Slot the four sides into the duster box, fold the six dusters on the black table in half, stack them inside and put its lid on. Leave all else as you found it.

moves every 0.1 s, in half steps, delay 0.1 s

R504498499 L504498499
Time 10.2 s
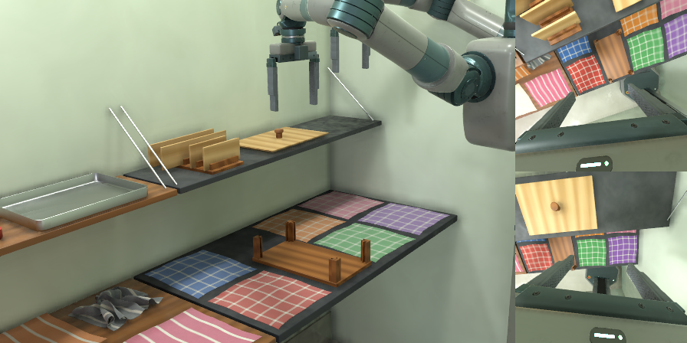C516 R578560780500600500581500558128e661507797 L524572672500600500581500559128e554506592

B500503501
B500509504
B499519509
B498528513
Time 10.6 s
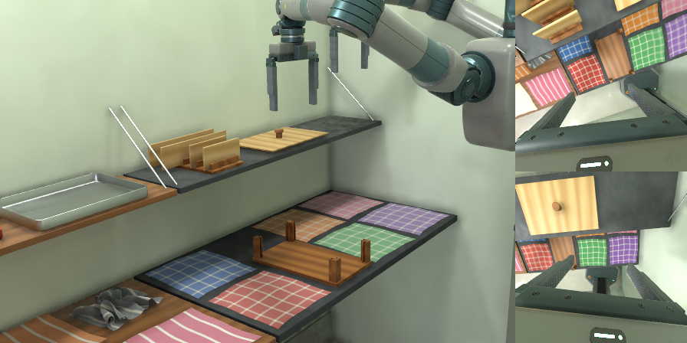C516 R575560777500600500580500559128e656507794 L522571668500600500580500560128e552506588

B498537517
B498544520
B497551523
B496555526
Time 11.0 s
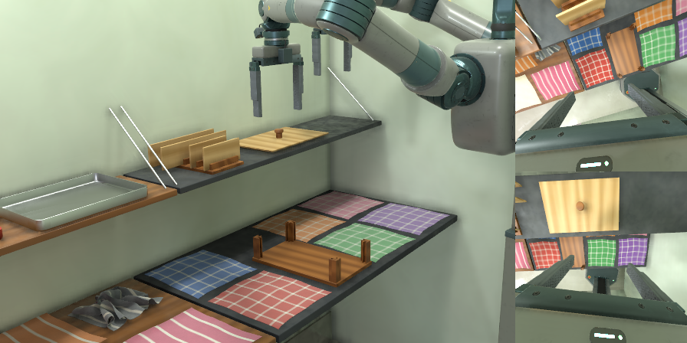C516 R555560759500600500577500564128e636507781 L508572647500600500577500564128e544506569

B496558527
B496560528
B496560528
B496559527
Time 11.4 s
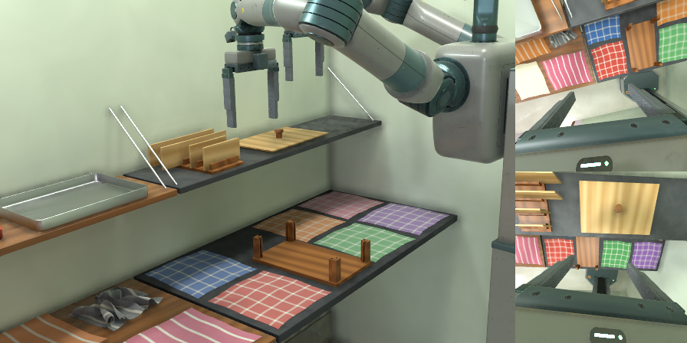C516 R530560731500600500572500570128e609507760 L491572616500600500571500570128e534506542

B496555525
B497550523
B498544521
B498537518
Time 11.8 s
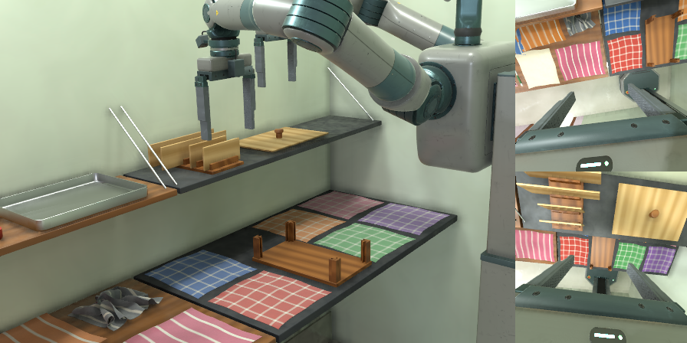C516 R509560706500600500567499575128e587507741 L479572589500600500566500575128e527506518

B498528513
B499519509
B500510505
hold
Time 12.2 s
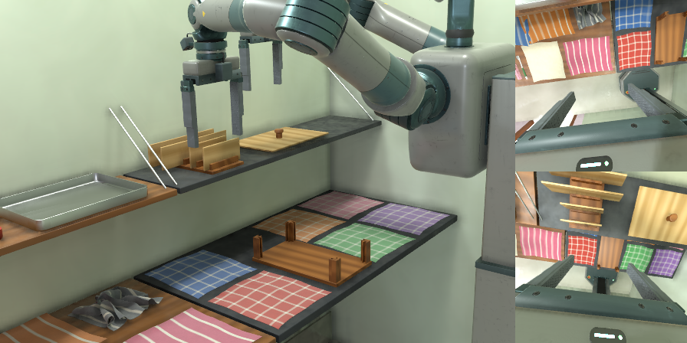C516 R502560696500600500564499577128e578507733 L475572577500600500564500577128e525506508

hold
hold
hold
hold
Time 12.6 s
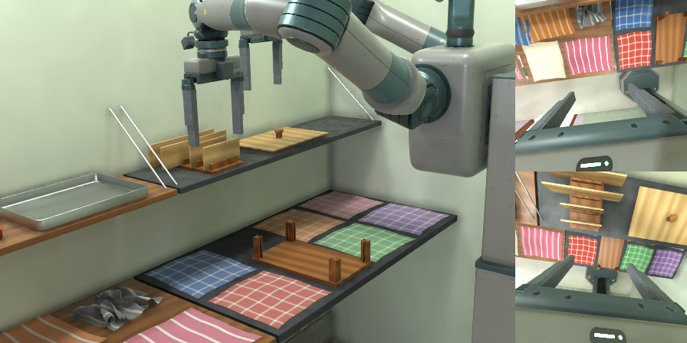C516 R502560697500600500564500577128e578507733 L476572578500600500564500577128e525506508

hold
hold
hold
R502502501494506502497
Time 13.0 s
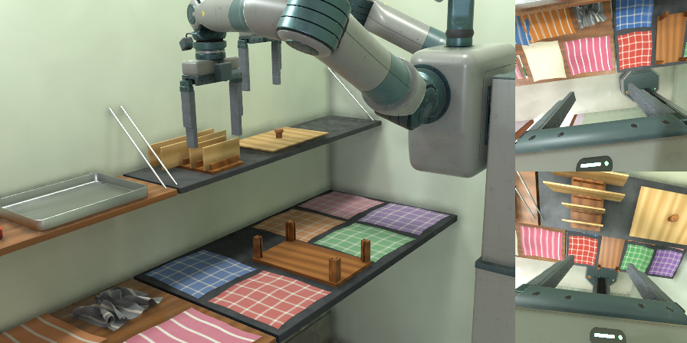C516 R502560696500600500564500577128e578507732 L475572578500600500564500577128e525506508

R495506497488512501491
R488512493480520501500
R481518492473524501494
R478520493469530502500
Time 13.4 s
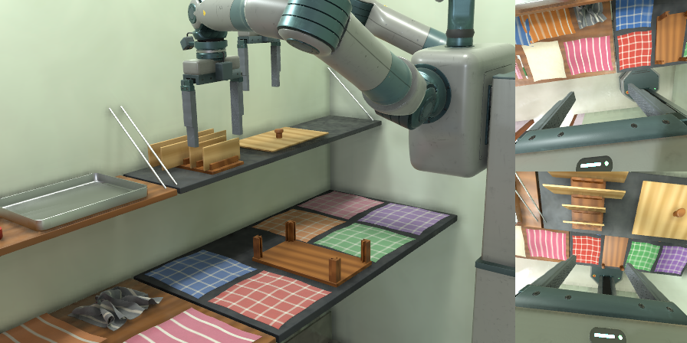C516 R500562695500600492571506571113e578510734 L475572578500600500564500577128e525506508

R478520493466532503494
R478520493466532503500
R478518495466532503494
R476520494465532501500
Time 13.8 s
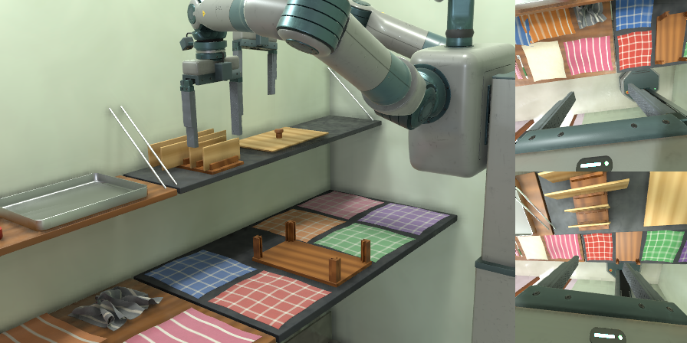C516 R496565694496597474581518555101e578517740 L475572578500600500564500577128e525506508

R476520494465532501494
R473518493465532501500
R474518494466532503494
R474516494466532503500
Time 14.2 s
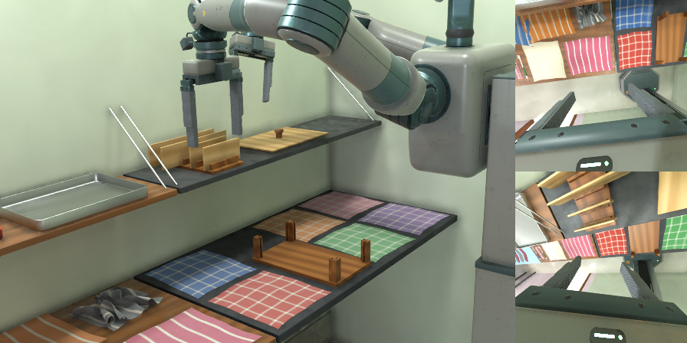C516 R491569693490590458589527536089e579525745 L475572578500600500564500577128e525506508

R476518496466532503494
R474516496466532503500
R474516496466532503494 L504498499
R472516497466532503500
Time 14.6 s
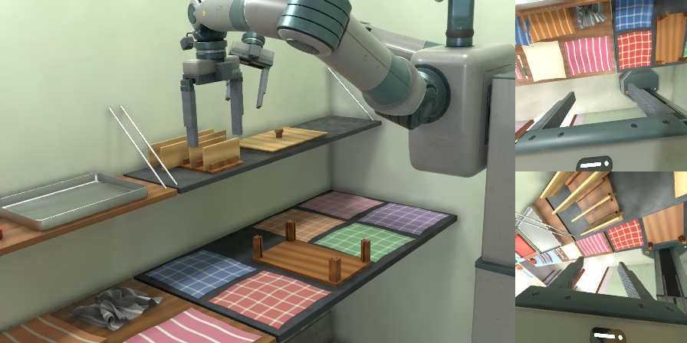C516 R487572692480581445593533515077e581533751 L475572578500600500564500577128e525506508

R472516497466532503494
R473514499466532503500
R473516499466532503494
R473514499464534503500e520552528
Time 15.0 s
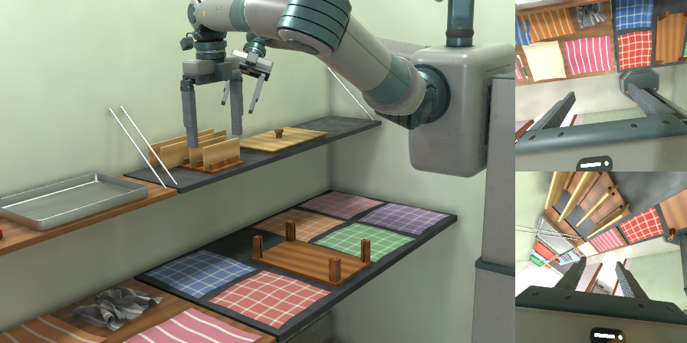C516 R482574692469570436594534492065e585542756 L475572578500600500564500577128e525506508

R473514499463534501494e521554525
R473514501465532501500
R473514501466532503494
R471516501466532503500
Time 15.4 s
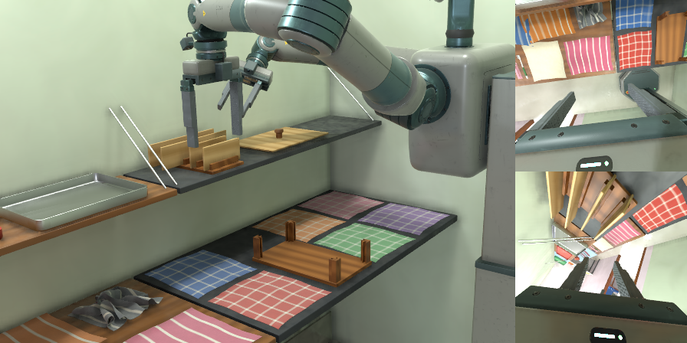C516 R477577692457557430590531470053e588549760 L475572578500600500564500577128e525506508

R472516503466532503495
R474522503463530499500
R478530502462526498496
R479540499460522496500
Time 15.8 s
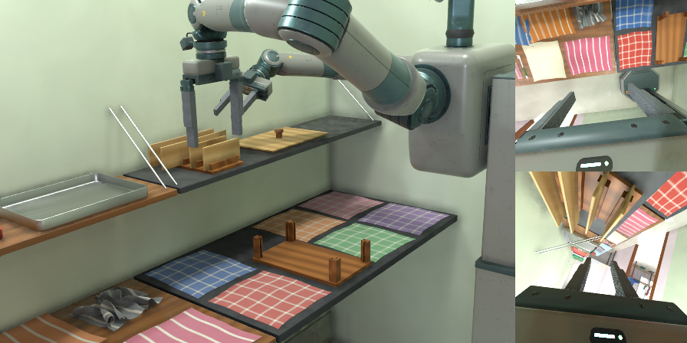C516 R472581692445544428584523450044e591559762 L475572578500600500564500577128e525506508

R481548499457518495497
R485552498459514494500
R487550497462512496500
R489540499468508496500
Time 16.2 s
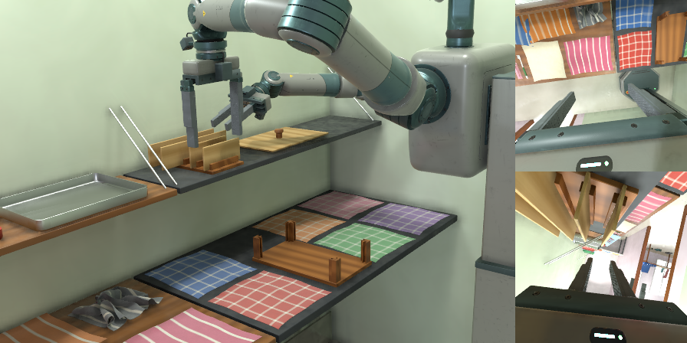C516 R469588692440529425579508440041e593574761 L475572578500600500564500577128e525507508

R493530498476506496500
R498518499485504498500
hold
hold
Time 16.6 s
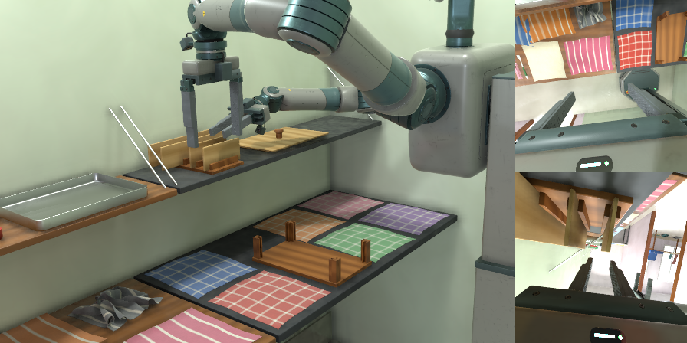C516 R468593691439523424578500437041e593581759 L475572578500600500564500577128e525507508

hold
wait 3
R506496500
R506494500
hold
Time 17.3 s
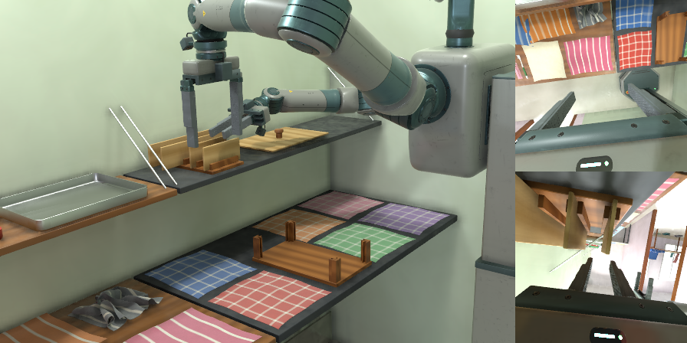C516 R468593691439522424578500437041e593582759 L475572578500600500564500577128e525506508

R506496498
hold
hold
hold
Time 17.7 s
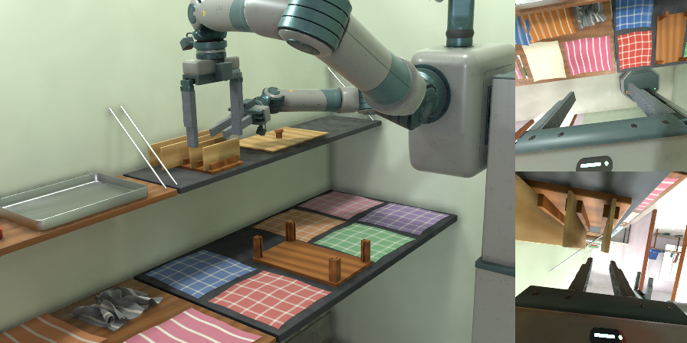C516 R468592691439522424578500437041e593582760 L475572578500600500564500577128e525506508

R502504499500500500496
R502510499500500500490
R502520499
R502526499500500500495
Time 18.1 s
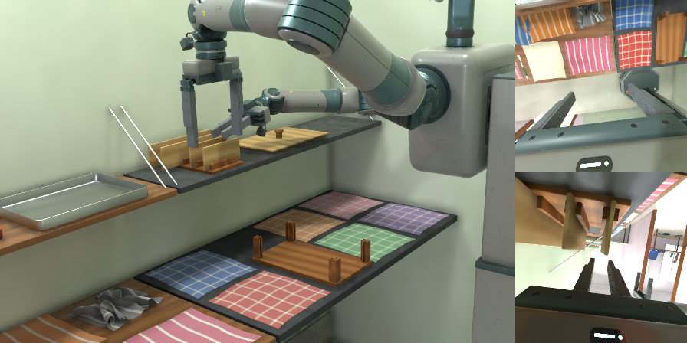C516 R468594691439522424578500437031e593583759 L475572578500600500564500577128e525506508

R502532499
R502532499
R502528499
R502520499
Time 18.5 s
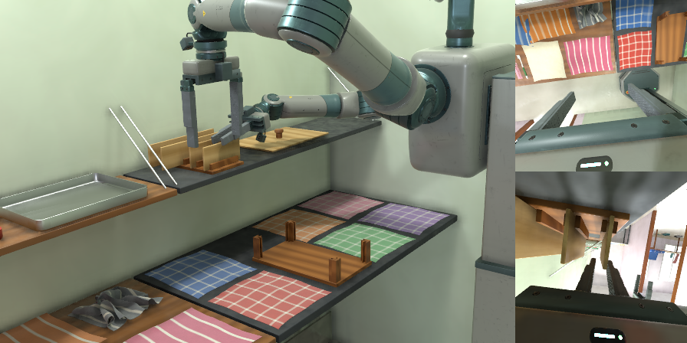C516 R468599691439522424578500437026e593586758 L475572578500600500564500577128e525506508

hold
R502502499500500500497
R504500499500498500497
R504498499
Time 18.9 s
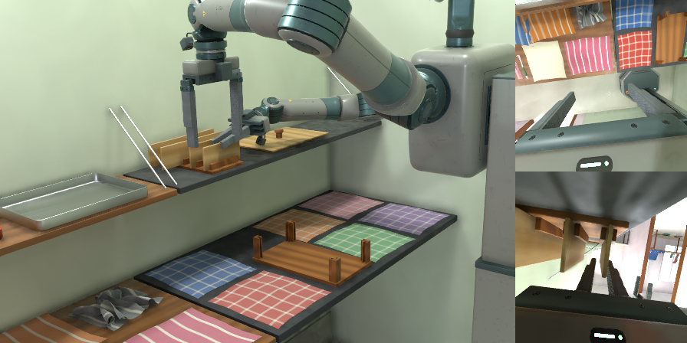C516 R467601691439522424578500437023e593587757 L475572578500600500564500577128e525506508

hold
hold
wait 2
R504498499501500502477
hold
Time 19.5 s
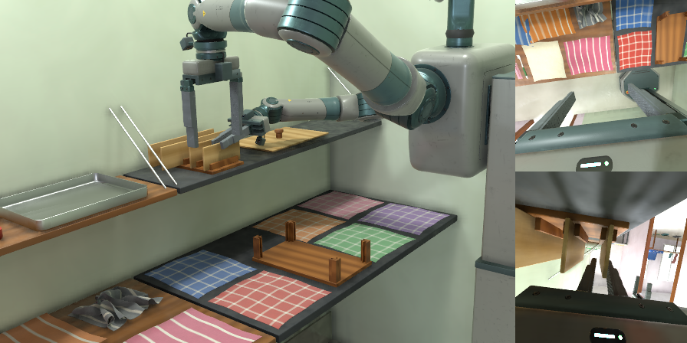C516 R468601691439522424578500438023e593587757 L475572578500600500564500577128e525506508

hold
hold
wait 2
R502490501
R502480501
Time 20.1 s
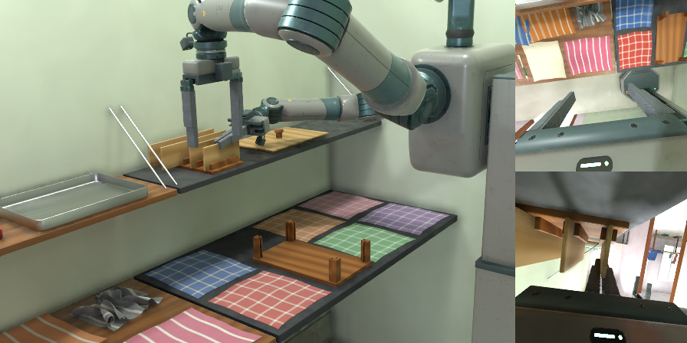C516 R468601691439522424578500438005e593587757 L475572578500600500564500577128e525506508

R502472501
R504468501
R504468501
R504468499
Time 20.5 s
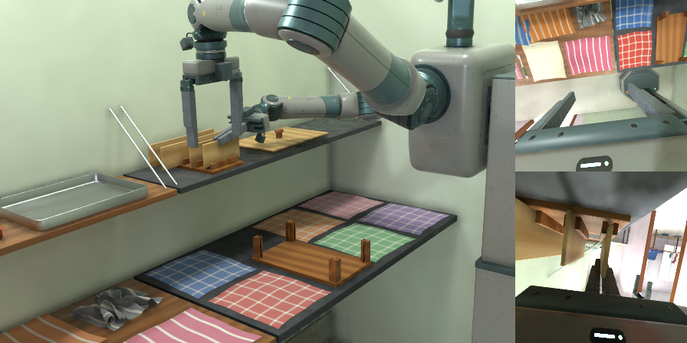C516 R467597691439522424578500438005e593585758 L475572578500600500564500577128e525506508

R506458498
R514450496
R542456487500502500500e525464531
R576470476
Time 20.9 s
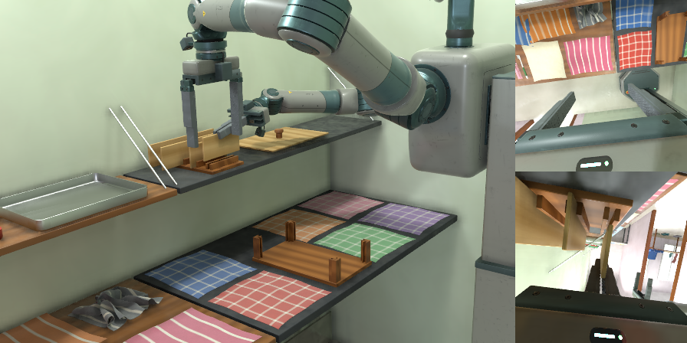C516 R468591691439522424578500438005e594580760 L475572578500600500564500577128e525506508

R607488466
R622496460500502500500
R624508461
R619518467
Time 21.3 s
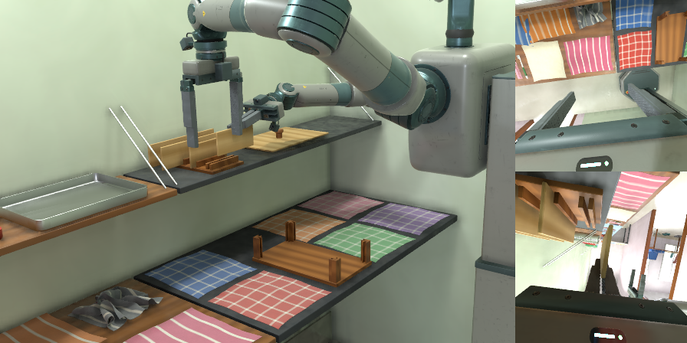C516 R483589686437523425577501436005e606576770 L476572578500600500564500577128e525506508

R612532479498500499500
R603546491
R593562507
R584576519
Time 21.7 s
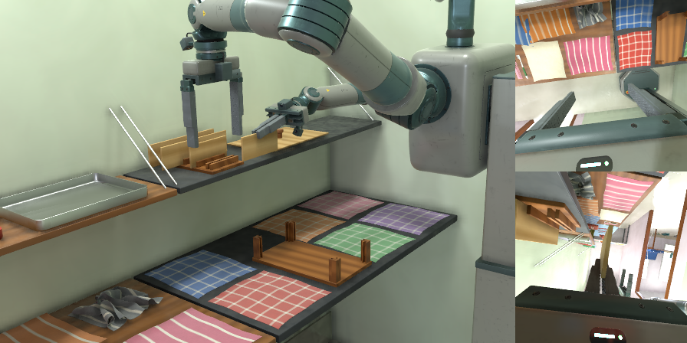C516 R500595683437522426576500435005e618577775 L475572578500600500564500577128e525507508

R572590531500500500500
R566600538
R561608544
R560610548e581590485
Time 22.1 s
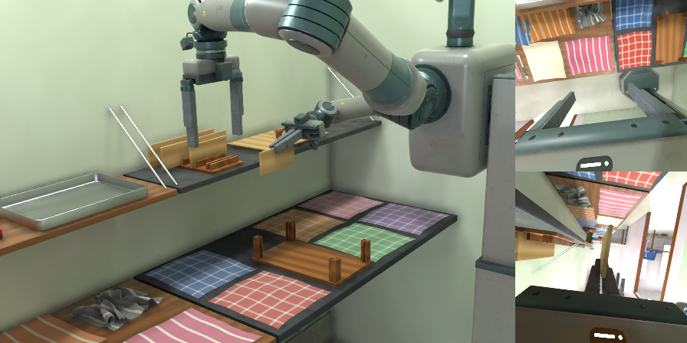C516 R511609688437523426576500435005e631590776 L475572578500600500564500577128e525507508

R558610549
R558610547
R553614546
R546616542
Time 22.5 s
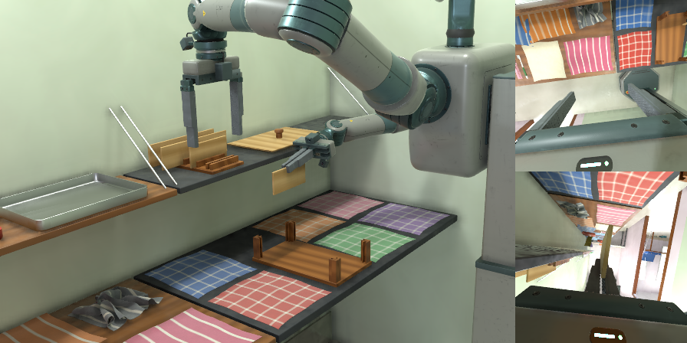C516 R519626695437523426576500435005e643603772 L475572578500600500564500577128e525507508

R536622536
R527624532
R514622531
R500614533
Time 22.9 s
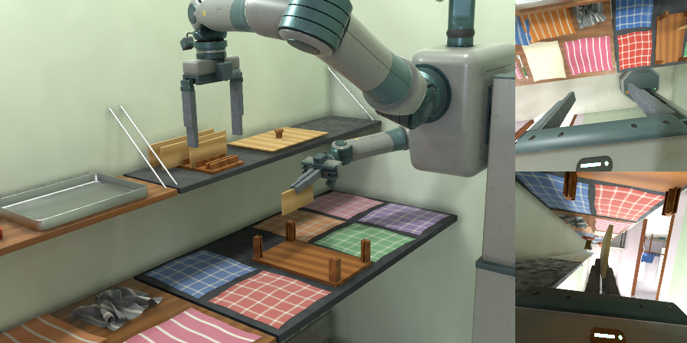C516 R524645701437522425576500436005e649615766 L475572578500600500564500577128e525507508

R480592541
R463566547e454526473
R456540547
R459522540
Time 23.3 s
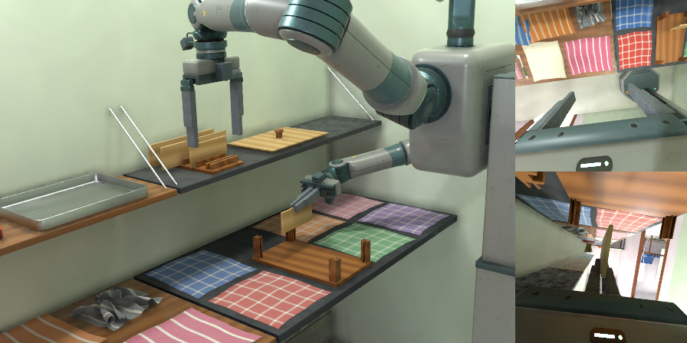C516 R521659707437522425577499436005e644621761 L475572578500600500564500577128e525506508

R474510526
hold
hold
hold
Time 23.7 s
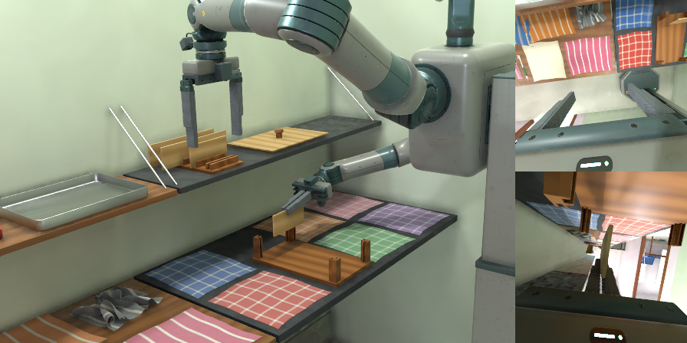C516 R516662711437523425576499435005e641621760 L475572578500600500564500577128e525506508

hold
hold
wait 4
L504500499502502499500
L504502499
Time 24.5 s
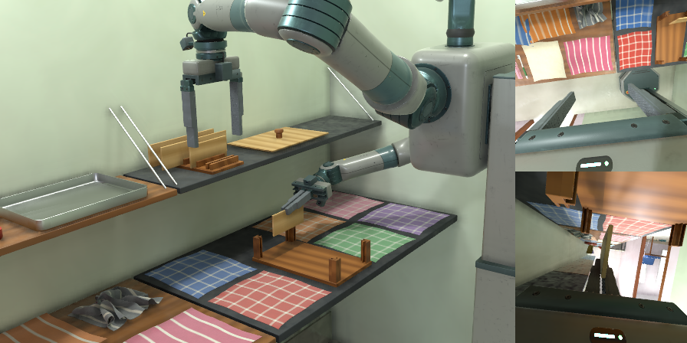C516 R516661712437523426576500435005e640621760 L475572578500600500564500577128e525507508

L504504499506504498500
L504506501506504500500
L504508501508506500500
L505512503508508500500e494536485
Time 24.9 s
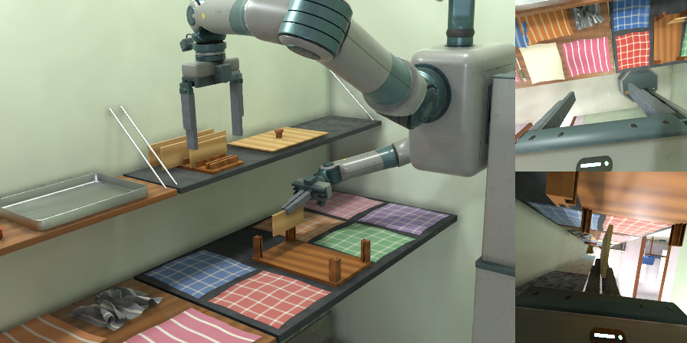C516 R516661712437523426576500435005e640621760 L475573578501600503566497575128e525509506

L503512505510510499500e490546484
L504516507512510499500e489552482
L503516510514512498500e489554482
L505520513515514500500e488558485
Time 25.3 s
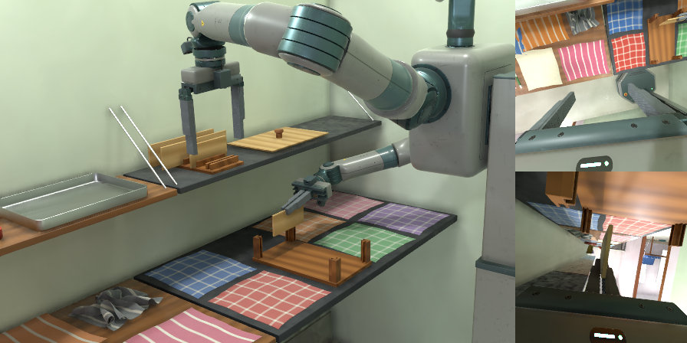C516 R516661712437523426576500435005e640621760 L475576579502600510570492571128e524517503

L505520519516516500500e484564486
L505520526516520500500e480566489
L504520532516522500500e475570492
L504522538517524502500e470576497
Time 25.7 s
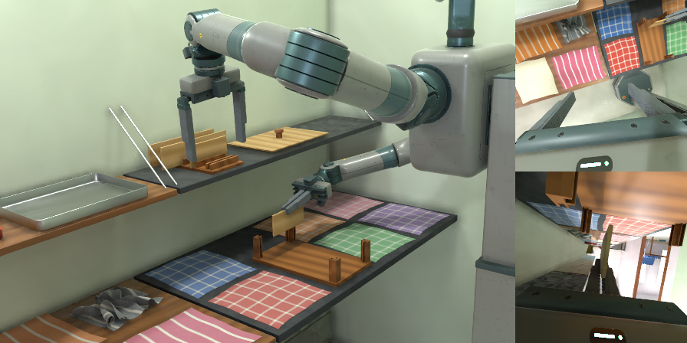C516 R516661712437523426576500435005e640621760 L476579582503598518576486563128e522526501

L505520544518526504500e468578502
L505518552519528503500e461580510
L507514558520530505500e460576515
L507512566520534505500e451578525
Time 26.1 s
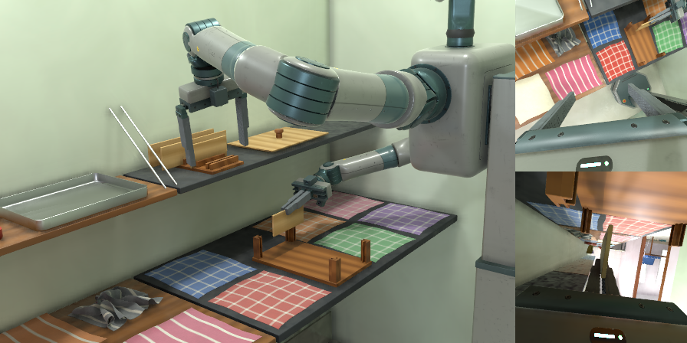C516 R516661711437523426576500435005e641621760 L476582589505596528585481549128e517538501

L507508575519536508500e448574530
L507502581517538508500
L508498587517540510500
L509492591517540510500
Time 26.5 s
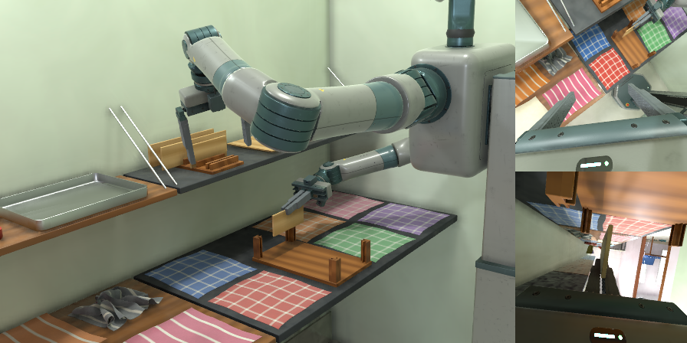C516 R516661711437523426576500435005e641622760 L476584601507593535594481530128e509548506

Re496500499 L510490594515542510500e436544562
L509486599515542510500e431536574
L507486606513542509500e423526586
L505486614510544506500e417518602
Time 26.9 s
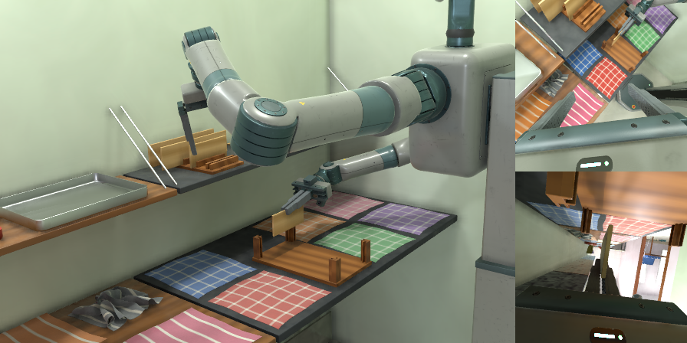C516 R516661711437523426576500435005e641621760 L477582616511591541599485507128e499555516

R502500501 L501486615505542503500e418506613
L501484615502542501500e422494620
Re496498499 L503480613499540502500e427480625
L504478611495540503500e437468628
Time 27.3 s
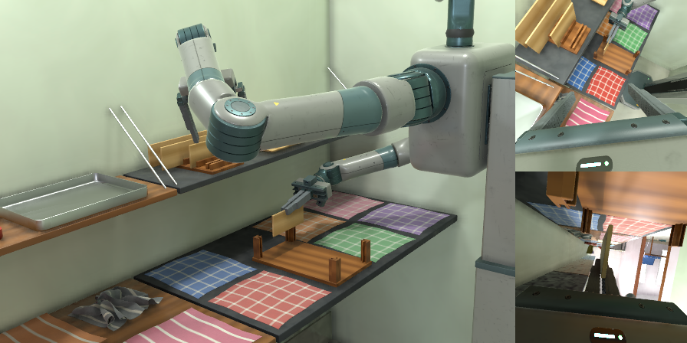C516 R516662712437523426576500435005e641621760 L476580634520590539598485484128e487555534

L507474606493538506500e443454631
L508468601492536508500e453440628
L508464595490534511500e463432626
L509460589489532513500e473422619
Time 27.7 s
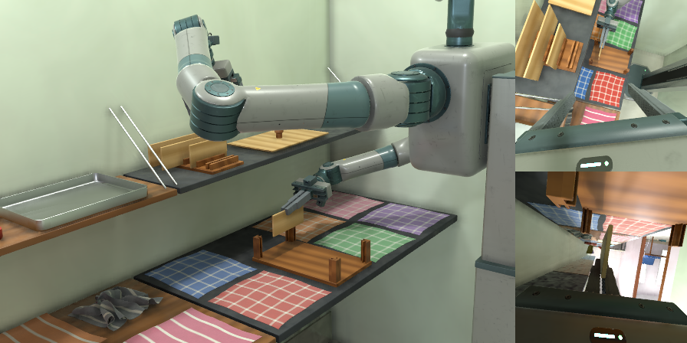C516 R516662712437523426576500435005e641621760 L477576650524592530593487465128e479547553

L509458580488530516500e482422612
L507456573486528518500e491416608
L507454564486524518500e498414604
L505454559484522519500e506412595
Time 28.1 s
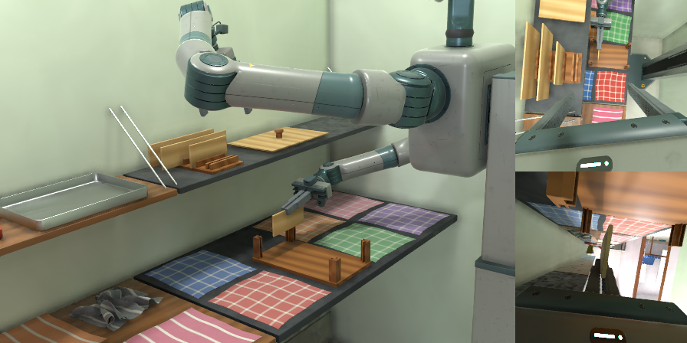C516 R516662712437523426576500435005e641621760 L477570662521596520587491451128e476534570

L505452550484518519500e512414586
L503454545487516520500e516418578
L502452539489514520500e520422569
L500454531488512518500e523428564
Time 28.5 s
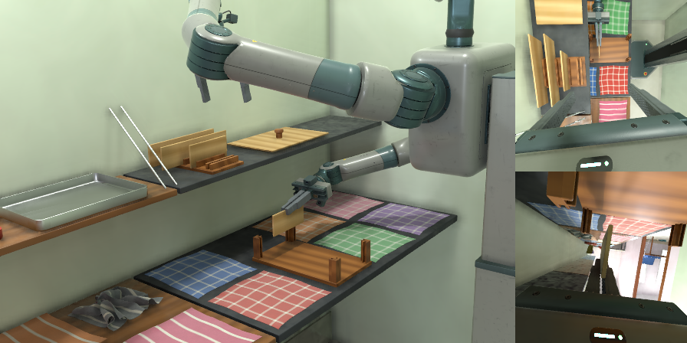C516 R516662712437523426576500435005e641621760 L477563670513599510582495443128e479521582

L500456525488510516500e525434557
L501460520490510515500e523444550
L501464518491508515500e524448543
L500468515493506512500e521456534
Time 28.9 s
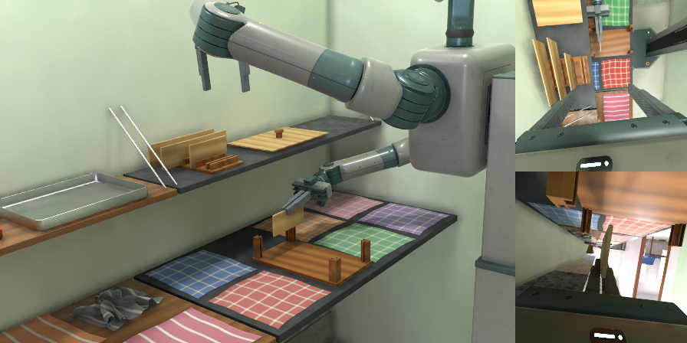C516 R516662712437523426576500435005e641621760 L477557674505600503579498439128e482511589

L501474510494504510500e518464530
L500478506496502507500e514474523
L501484504497502505500
hold
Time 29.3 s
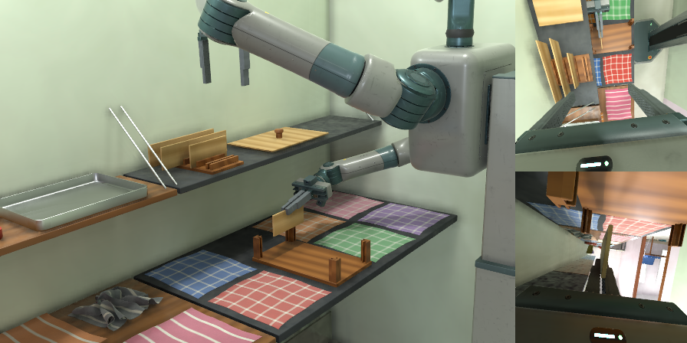C516 R517662712437523426576500435005e641621760 L477554675501600500578500438128e485506592

hold
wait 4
L505496497
hold
hold
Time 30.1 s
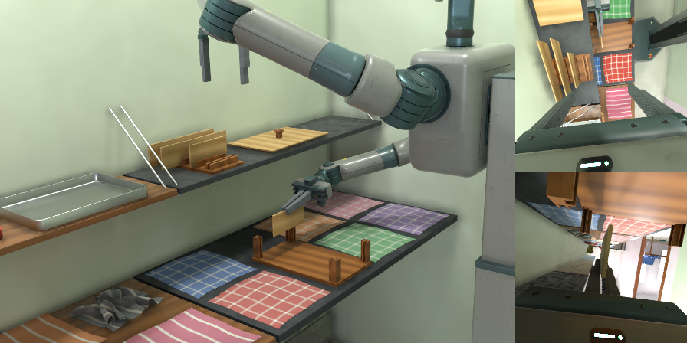C516 R516662712437523426576500435005e641621760 L477553676500600500578500437128e485506593

hold
hold
R495498503
R487500512
R475500521
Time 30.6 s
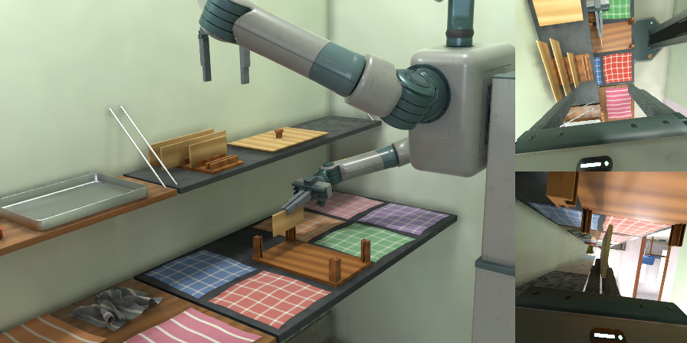C516 R516662712437523426576500435005e640621760 L477553675500600500578500437128e485506593

R466502528
R461502531501500502500
R461504533
R463504531
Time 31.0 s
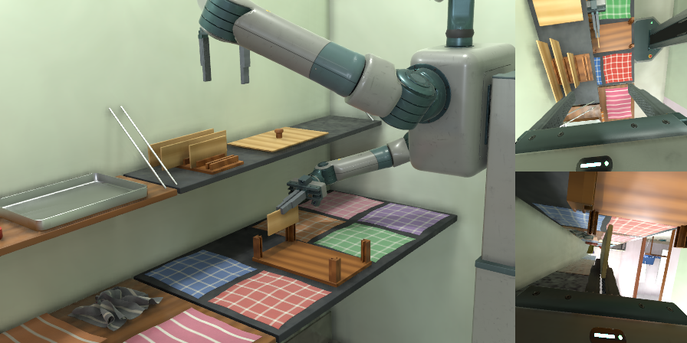C516 R511662716437522425577500436005e633621758 L477553675500600500578500437128e485506593

R466504530
R473506522
R482506517
R488502509
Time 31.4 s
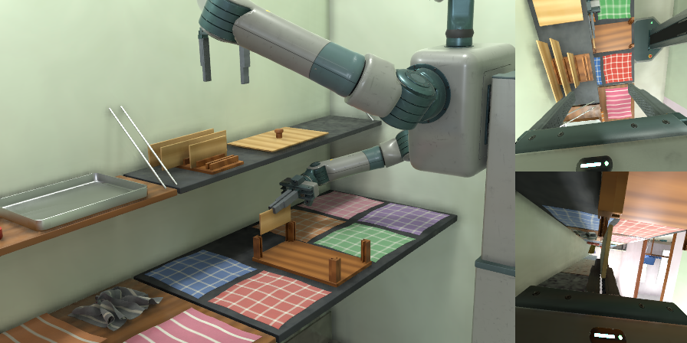C516 R505663721437522425577500436005e627621756 L477553675500600500578500437128e485505593

hold
hold
hold
hold
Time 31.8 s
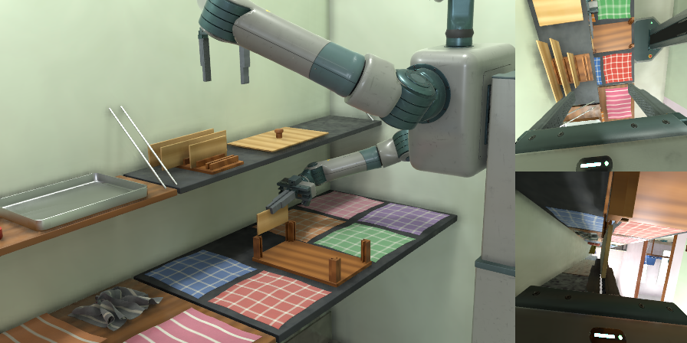C516 R504664722437522426576500435005e626621756 L477553675500600500578500437128e485505592

hold
hold
R499498498
hold
hold
R502498499
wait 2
R504498499500498500500
hold
